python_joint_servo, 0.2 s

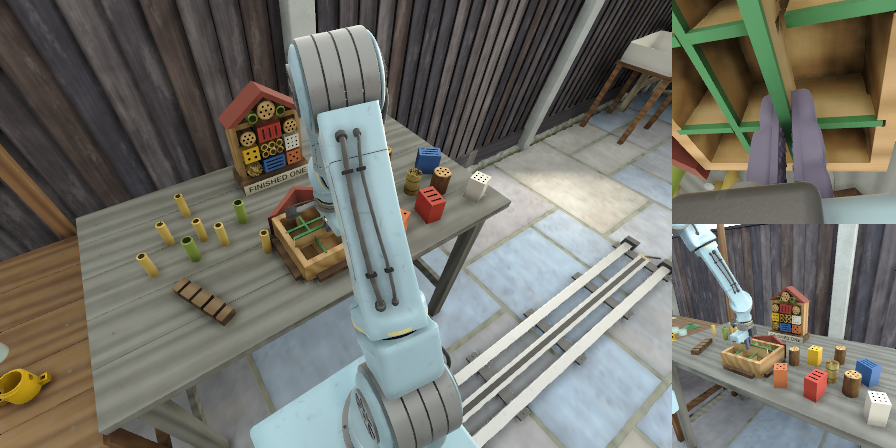R joints 9 34 -11 120 17 24 44, 500 -134 93, 13 -1 -99, -99 -1 -13, 5. Torso joints 530. Base. Camera 7 144 716, 57 -35 -74, -53 -85 0
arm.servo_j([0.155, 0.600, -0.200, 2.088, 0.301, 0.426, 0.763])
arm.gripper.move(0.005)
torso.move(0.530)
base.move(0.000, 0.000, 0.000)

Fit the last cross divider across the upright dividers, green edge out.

arm.servo_j([0.181, 0.606, -0.170, 2.104, 0.333, 0.374, 0.752])
arm.gripper.move(0.000)
